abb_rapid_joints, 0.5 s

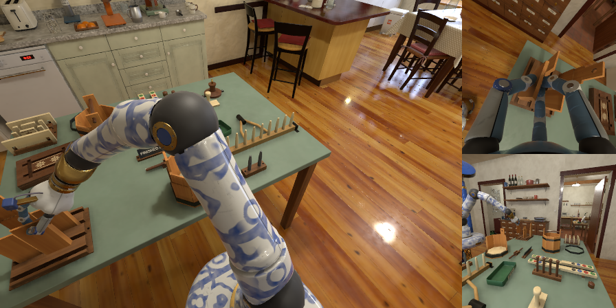R joints -10 33 28 97 51 37 -8, 469 438 208, -2 77 -64, 100 2 -1, 2, tips 0 -12 146, 5 5 144, -5 5 145. Torso joints 505. Base. Camera 11 114 730, 61 -33 -72, -47 -88 0
MoveAbsJ [-10.1,33.1,27.8,97.0,50.7,36.8,-7.5], vmax, fine, tool0;
g_MoveTo 2.0;
Set_thumb [0.0,-12.3,145.6];
Set_index [5.2,5.5,143.6];
Set_middle [-4.7,5.3,144.5];
Set_torso [504.7];
Set_base [0.0,0.0,0.0];

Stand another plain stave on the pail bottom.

MoveAbsJ [-7.1,19.9,23.6,94.9,47.5,47.0,5.9], vmax, fine, tool0;
g_MoveTo 30.1;
Set_thumb [0.0,15.3,127.0];
Set_index [-22.9,-13.5,115.5];
Set_middle [24.2,-13.9,115.6];
Set_base [0.0,0.2,0.0];
